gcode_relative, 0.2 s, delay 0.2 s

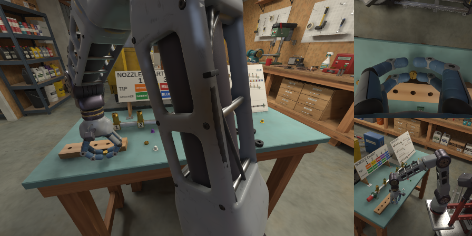R 747 30 23, -8 4 -100, 47 88 0, 8, tips 18 -16 128, 18 8 127, -18 14 130, -18 -15 130. Base. Head -47 27. Camera 313 123 366, 61 -65 -46, -73 -68 0

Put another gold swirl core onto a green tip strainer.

G91 G1 X16.1 Y-37.5 Z22.5 A-0.5 B-1.1 C0.0 S7.2
